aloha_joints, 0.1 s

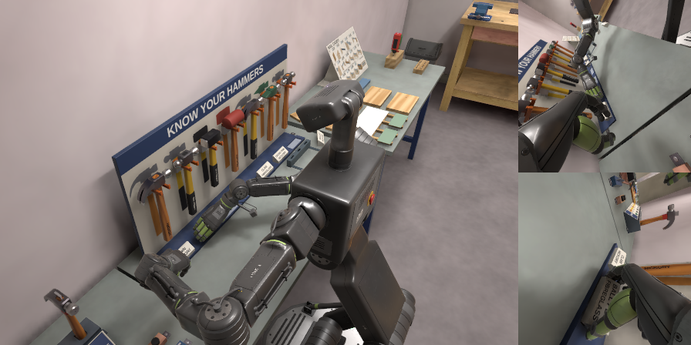R joints 31 11 -49 86 39 -52 -59, 505 48 30, 53 1 -85, -4 100 -2, 95, tips 14 -11 123, 21 99 125, 4 98 125, -12 98 122, -28 89 109. L joints 48 97 -62 113 128 -52 -99, 358 372 200, 34 0 -94, 0 100 0, 29, tips 15 -25 124, 24 -69 125, 6 -69 125, -9 -40 66, -21 -39 59. Torso joints 445. Base. Camera -265 850 1186, 43 -66 -62, -85 -53 -2
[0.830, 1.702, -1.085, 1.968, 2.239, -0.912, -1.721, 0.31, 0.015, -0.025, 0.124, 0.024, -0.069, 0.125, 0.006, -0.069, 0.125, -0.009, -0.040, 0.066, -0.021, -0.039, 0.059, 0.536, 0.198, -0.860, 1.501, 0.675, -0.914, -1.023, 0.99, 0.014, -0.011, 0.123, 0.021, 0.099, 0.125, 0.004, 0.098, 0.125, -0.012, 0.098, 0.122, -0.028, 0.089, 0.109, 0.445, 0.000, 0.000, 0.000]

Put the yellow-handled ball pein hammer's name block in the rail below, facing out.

[0.830, 1.702, -1.085, 1.968, 2.239, -0.912, -1.722, 0.31, 0.015, -0.024, 0.124, 0.024, -0.069, 0.125, 0.006, -0.070, 0.125, -0.009, -0.040, 0.066, -0.021, -0.039, 0.059, 0.555, 0.191, -0.857, 1.478, 0.714, -0.951, -1.020, 0.83, 0.014, 0.022, 0.127, 0.021, 0.078, 0.126, 0.004, 0.086, 0.125, -0.012, 0.094, 0.122, -0.028, 0.089, 0.109, 0.445, 0.000, 0.000, 0.000]
